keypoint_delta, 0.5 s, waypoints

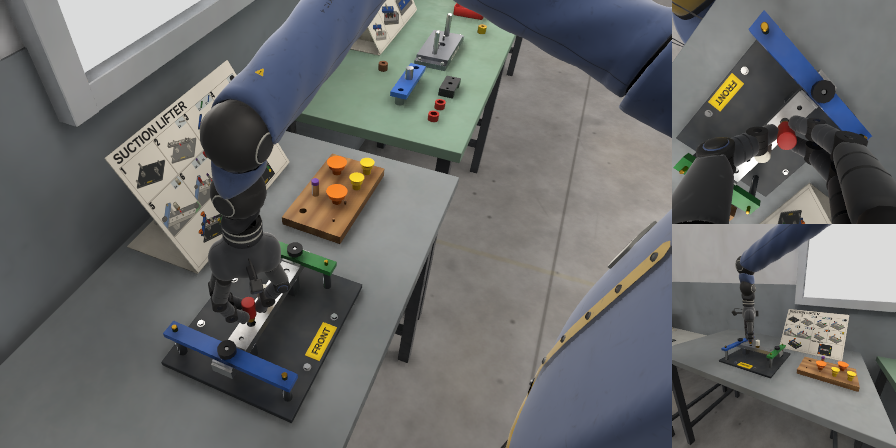R -148 732 534, -5 100 0, -96 -5 -28, 12, tips 0 -18 176, 15 15 177, -15 18 178. Base. Camera 856, 0 71 71, 100 0 0

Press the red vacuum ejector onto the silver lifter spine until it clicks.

R501501500488500497511501504t500509497i500494498m500490496 B500500500
